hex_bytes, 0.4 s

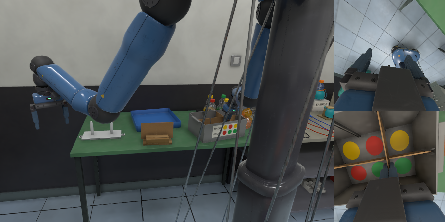R 399 542 1302, -11 94 32, 94 -1 35, 6. L -444 360 796, 0 100 0, 82 0 57, 94. Base. Camera 636, 1 35 94, 100 -3 0

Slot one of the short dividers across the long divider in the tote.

7FB800808800800800BC9800800800800800800000800800800
